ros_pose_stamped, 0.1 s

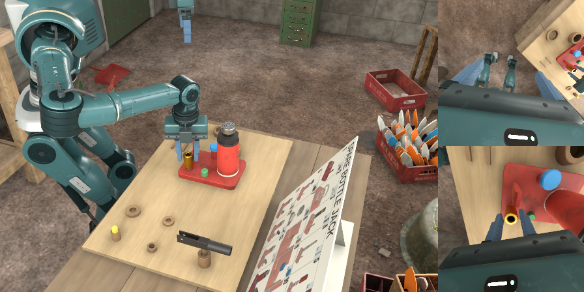R 372 -405 74, 0 0 -100, 99 -15 0, 34. L 413 -54 287, 0 0 -100, 0 -100 0, 110. Base. Camera 296 -1338 828, 14 78 -61, 99 -17 0
right_pose: {position: {x: 0.3719, y: -0.4051, z: 0.0739}, orientation: {x: 0.759, y: 0.651, z: 0.000, w: 0.001}}
right_gripper: {position: 0.0342}
left_pose: {position: {x: 0.4130, y: -0.0541, z: 0.2867}, orientation: {x: 1.000, y: 0.000, z: 0.000, w: 0.000}}
left_gripper: {position: 0.1100}
base: {forward: 0.0000, left: 0.0000, turn_left: 0.000}

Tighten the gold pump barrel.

right_pose: {position: {x: 0.3719, y: -0.4051, z: 0.0739}, orientation: {x: 0.583, y: 0.813, z: 0.000, w: 0.001}}
base: {forward: 0.0000, left: 0.0001, turn_left: 0.000}
